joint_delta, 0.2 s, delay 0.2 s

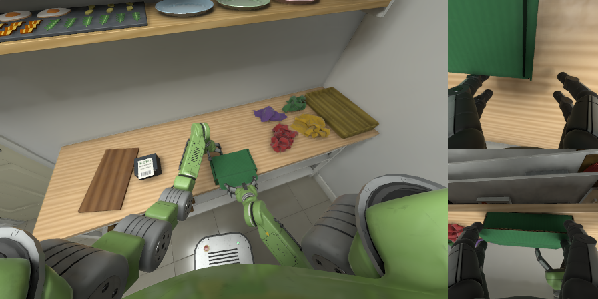R joints -30 -47 16 124 137 67 101, 370 -131 943, 70 0 -72, -10 99 -10, 126, tips 18 -74 147, 18 74 147, -18 74 146, -18 -74 147. L joints -19 25 6 70 147 112 80, 584 10 916, 14 -11 -98, -13 98 -13, 110, tips 18 63 147, 18 -63 147, -18 -63 147, -18 63 147. Torso joints 830. Base. Camera 103 -11 1665, 56 -7 -83, -13 -99 0

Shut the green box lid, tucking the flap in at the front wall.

R525508459492495315596495t500500500i500500500m500499500r500500500 L501501499498501498500499t500500500i500500500m500500500r500500500 B500500500
